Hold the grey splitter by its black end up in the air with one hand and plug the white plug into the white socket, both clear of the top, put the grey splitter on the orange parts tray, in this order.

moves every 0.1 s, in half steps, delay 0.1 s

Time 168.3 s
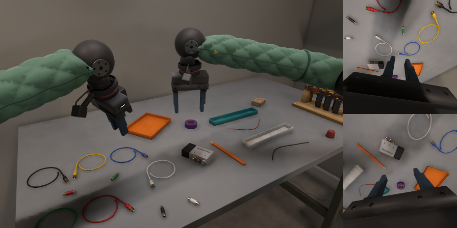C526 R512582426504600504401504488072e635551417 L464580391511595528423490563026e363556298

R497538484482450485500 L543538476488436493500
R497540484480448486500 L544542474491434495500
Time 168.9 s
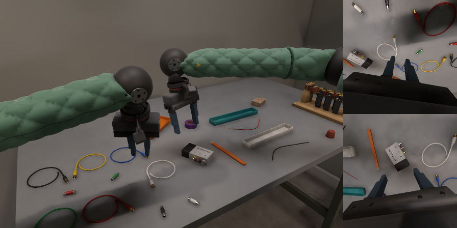C526 R511596421522597488426508434072e626542419 L478595384498597523400499496026e369560311

R501526492481468495500e472522507 L529534485503456499500
R502518494486478497500 L524526488502468501500
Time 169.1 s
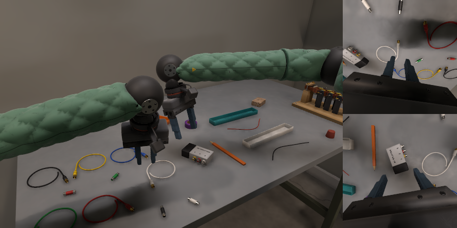C526 R511600420526595483437503423072e623542419 L481600382495597523403500477026e372563315

R500506496494486500500 L514510492500484500500
R500500494 L507502494500494500500
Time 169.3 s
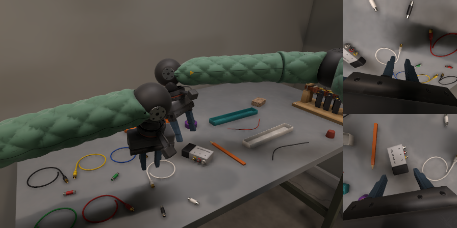C526 R511602420528594481442500418072e622543420 L484602381492597523405500467026e374565318

hold
R501498498
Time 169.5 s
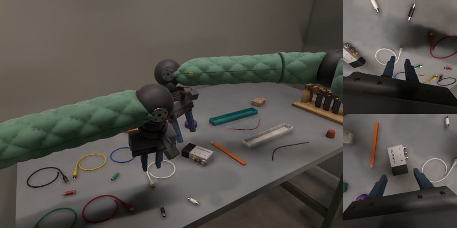C526 R511602420528594481444500417072e621544420 L484603381492597523406500466026e375565319

hold
hold
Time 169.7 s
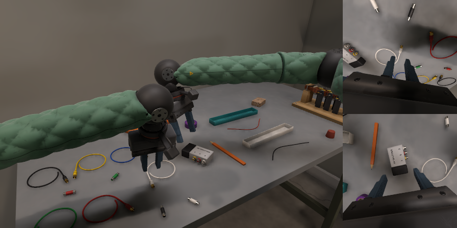C526 R511602420528594481444500417072e622544420 L484603381492597523406500466026e375566319

hold
R501494496 L501496498
L501494496
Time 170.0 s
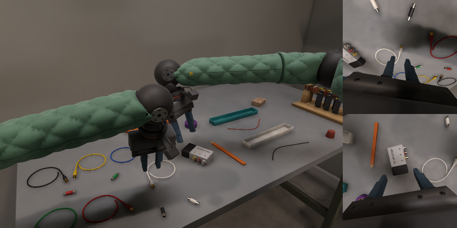C526 R511602420528594481443500417072e622544420 L484603381492597522406500466026e375566319

hold
hold
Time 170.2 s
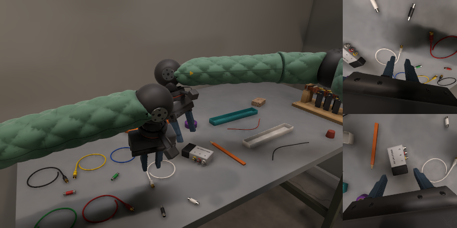C526 R511602420528594481443500418072e622543420 L484602381492597522406500466026e375565319

hold
R503514499498500499500 L500516500
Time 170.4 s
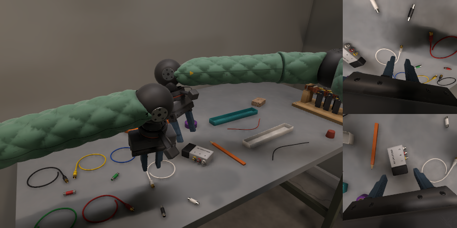C526 R511602420528594481443500418072e622544420 L484602381492597522406500466026e375565319

R503532499 L499534502
R504544500 L499548504500498500500
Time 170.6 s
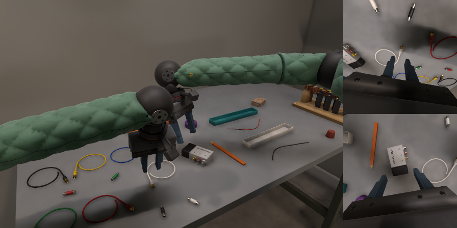C526 R511604420528594480444500417072e622544420 L484605381492597522406500466026e375566318

R507544498 L499552504
R508540495 L499546504
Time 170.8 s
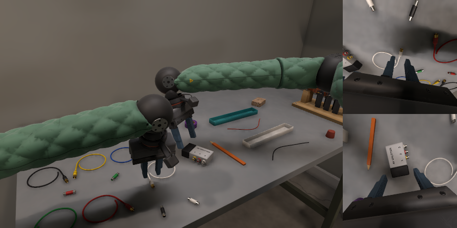C526 R512609420528594480443500417072e622547420 L484610382492597522406500465026e375569318

R510532491 L499532502
R510524491 L499518502
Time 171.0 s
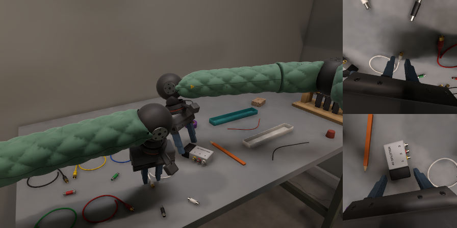C526 R513614420528594480443500418072e622550420 L483615382492597522406500465026e375573317

R507516494 L499512502
R503508497 L500506500
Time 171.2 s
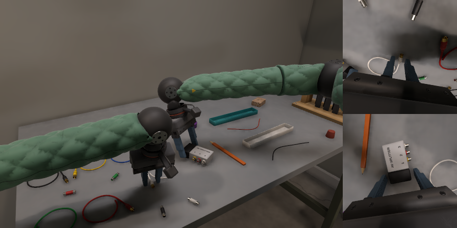C526 R514616419528594480444500417072e623551420 L483617382492597522406500465026e375574317

hold
R501498498
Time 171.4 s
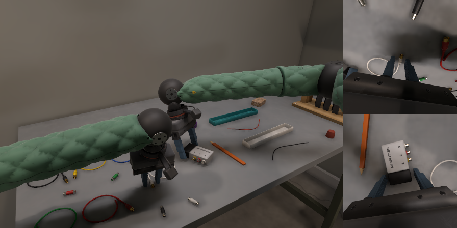C526 R514617419528594480444500417072e624552420 L483618383492597522406500465026e375575317

hold
R501498498500500500460 L503498499500500500473
R501498498500500500460 Le500500500
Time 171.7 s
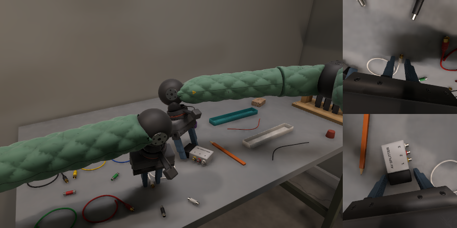C526 R514617419528594480443500418072e624552420 L483618383492597522406500465026e375575317

R501498498500500500460 L501498498
R501496498500500500460
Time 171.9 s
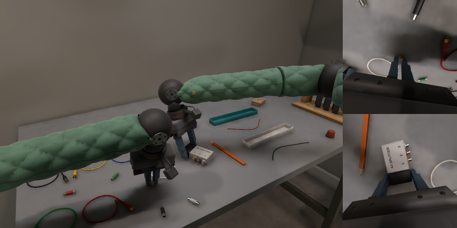C526 R514617419528594480444500417054e624552420 L483618383492597522406500465010e375575317

R501496498500500500490
R501496498500500500490
R501496498500500500490
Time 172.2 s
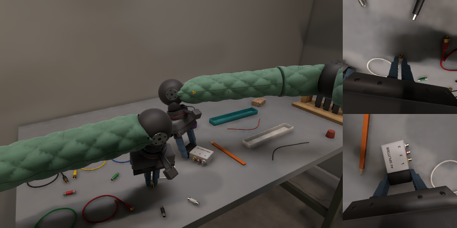C526 R514617419528594480444499417054e624552420 L483618383492597522406500465010e375574317

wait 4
R499482497502504501500 L501490498
R498466499502508501500 L500480500503500499500
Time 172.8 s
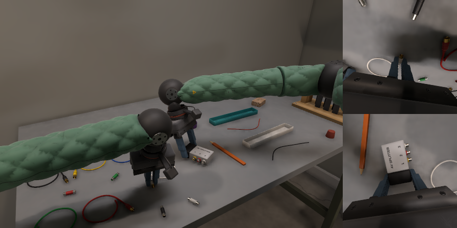C526 R514617419528594480444499417054e624552420 L483618383492597522406500465010e375574317

R496448499506514502500 L499466502
R494438498507522503500e503472499 L499458502503500499500
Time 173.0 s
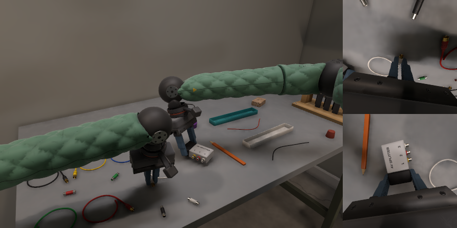C526 R514614419527594480441500419054e624550419 L483616383492597523406501465010e375573317

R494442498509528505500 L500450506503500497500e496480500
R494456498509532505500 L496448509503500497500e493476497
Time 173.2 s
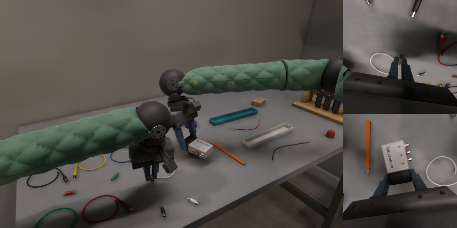C526 R513608419524595481435502424054e625547419 L483612383493597524406501465010e375572317

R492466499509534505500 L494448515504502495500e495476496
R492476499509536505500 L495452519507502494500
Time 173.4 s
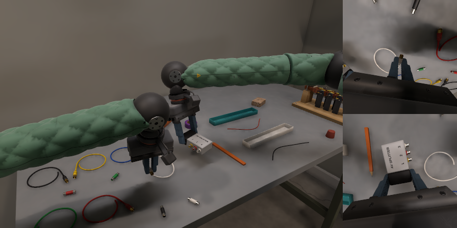C526 R513603419520596482426503432054e627544419 L483607384494597525406503465010e374568317

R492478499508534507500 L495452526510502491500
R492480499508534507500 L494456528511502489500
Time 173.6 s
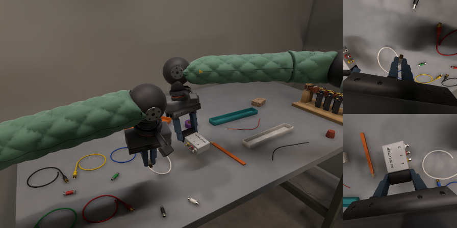C526 R512601419516597482418503443054e629543418 L482602387496596527406506466010e373566316

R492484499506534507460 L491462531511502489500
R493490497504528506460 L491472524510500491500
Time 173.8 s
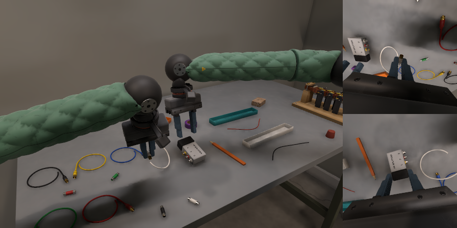C526 R511599419511598483411502454044e630542418 L481597390501595531406511467010e372565315

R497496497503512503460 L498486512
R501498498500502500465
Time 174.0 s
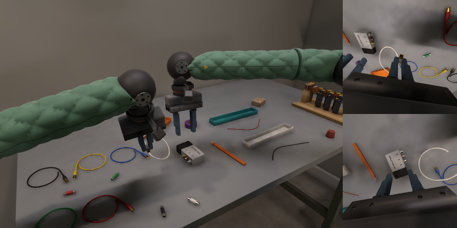C526 R510598419507598484406501465036e632542417 L480594393504594534407516468010e371565313

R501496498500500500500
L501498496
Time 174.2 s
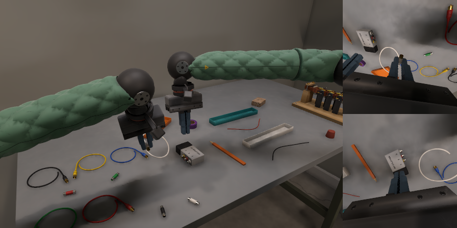C526 R510598419507599484406501466000e632542417 L480594394504594535407516468010e371565313

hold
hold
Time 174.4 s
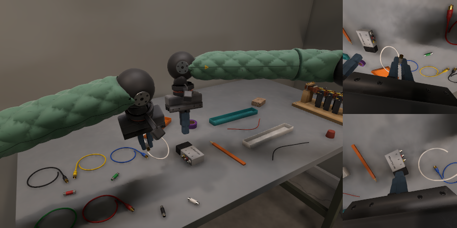C526 R510598419507599484406501466000e632542417 L480594394504594535407516468010e371565313

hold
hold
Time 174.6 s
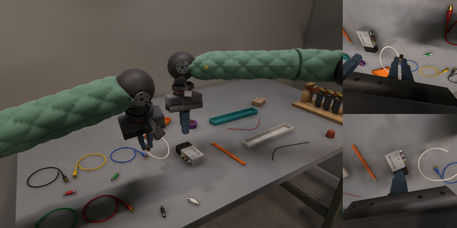C526 R510598419507599485406501466000e632542417 L480594393504594535407516468010e371565313

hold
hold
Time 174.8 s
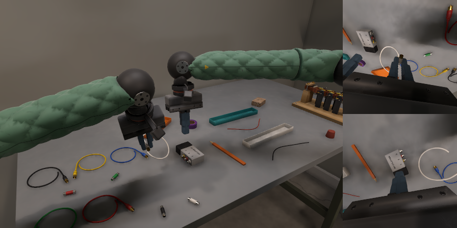C526 R510598419507599485406501466000e632542417 L480594393504594535407516468010e371565313

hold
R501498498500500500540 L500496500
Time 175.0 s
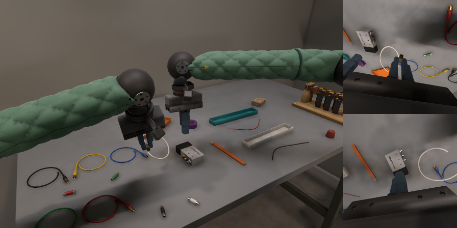C526 R510598419507599484406501466000e632542417 L480594393504594535407516468010e371565313

R500498500498498499540 L498490506501500496500
R499500504494494498540 L496482516503502493500
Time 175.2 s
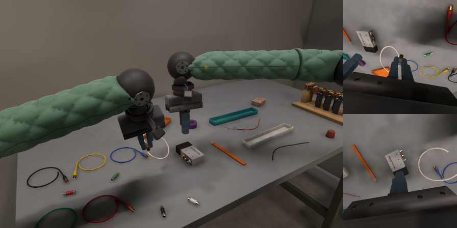C526 R510598419507599484406501466008e632542417 L480594394505594535407516468010e371565313

R496500509491488495540 L493470529507504488500
R494504515488482493533 L489460541508506484500
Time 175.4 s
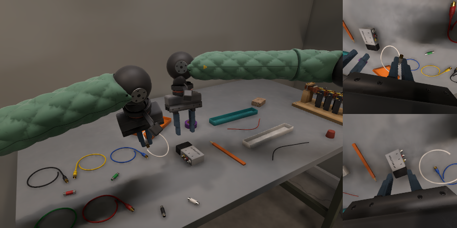C526 R510598420508598482407501463050e631543418 L480591396508593536407520469010e371566312

R494508517483480494500 L488454544510506480500
R496510516483482494500 L488454544510506480500
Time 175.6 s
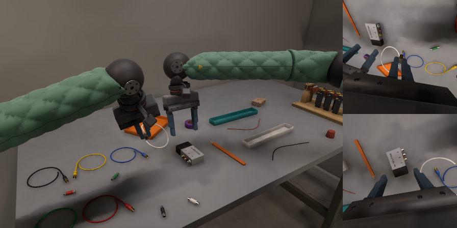C526 R509599422512597477410501456073e628543418 L479587401515591538408527472010e370566311

R498510510489488496500 L492464533508504486500
R500508506494492498500 L495476519505502491500
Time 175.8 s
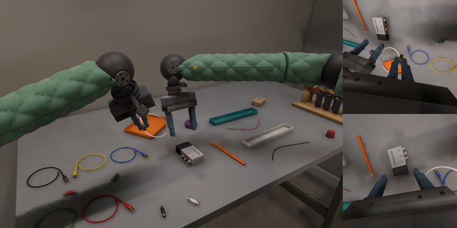C526 R508600424516595472413500451073e625545419 L477583406522589541409534475010e369567309

R501502503496496499500 L499486508
L502494501
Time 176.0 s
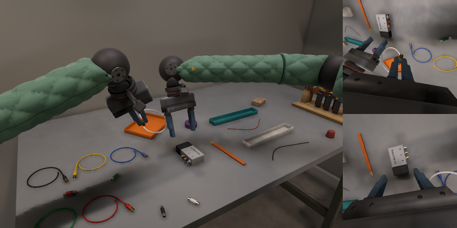C526 R508601424517594471414500449073e624546419 L476581408525587542410537476010e369567309

hold
R501498498
R501502498
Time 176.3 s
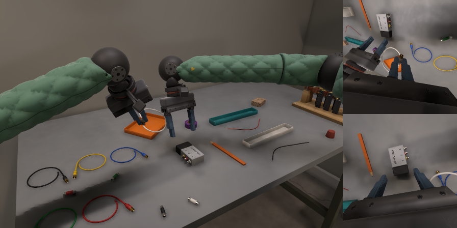C526 R508601424517594470414500449073e623546420 L477581408525587542410537476010e369567309

R501522496
R501542496502498501500
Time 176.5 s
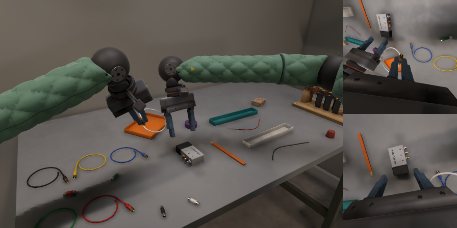C526 R508602424518594471414500449073e623546420 L477581408525587542410537476010e369567309

R503556493e490530503
R506556489e493526502 L501496498
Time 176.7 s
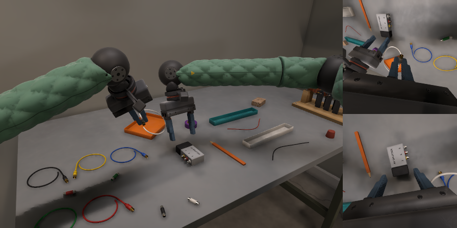C526 R508606424518594471415500448073e623549420 L477581408525587542410537476010e369567309

R509542488500500500500
R509532488
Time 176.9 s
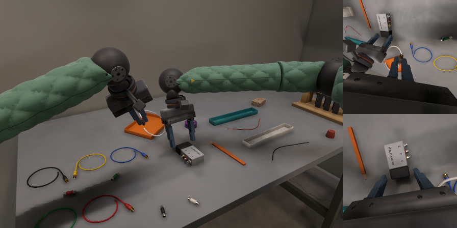C526 R509613423518594471415500448073e624551420 L477581408525587542410537476010e369567309

R505514493
hold
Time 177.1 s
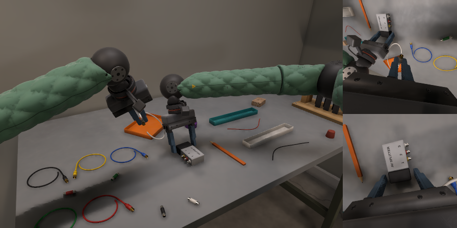C526 R509617422518594471415500448073e624552419 L477581408525587542410537476010e369567309

hold
hold
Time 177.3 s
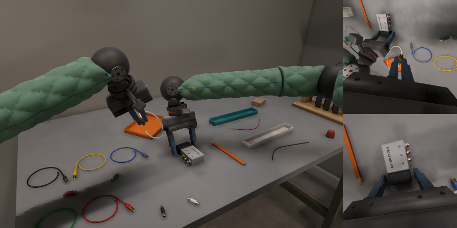C526 R510617422518594471415500448073e625553419 L477581408525587542410537476010e369567309

R501496498
hold
R501496498
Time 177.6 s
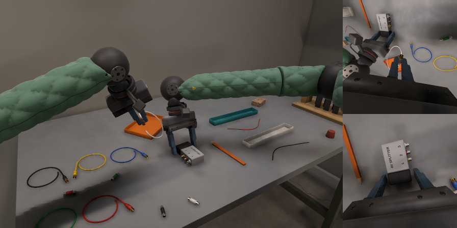C526 R510617422518594471415500448073e625553419 L477581408525587542410537476010e369567309

hold
R501496498
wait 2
R501496498500500500460
R501496498500500500460
R501498498500500500460
hold
